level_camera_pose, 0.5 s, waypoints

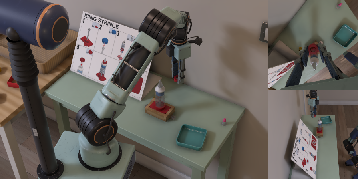R 141 1219 1431, 1 100 0, 44 0 -90, 33. Base. Camera 2191, -2 67 74, 100 3 0
R535805608501600500544500410033 B500500500

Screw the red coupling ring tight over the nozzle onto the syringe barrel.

R517795603500600500591500459000
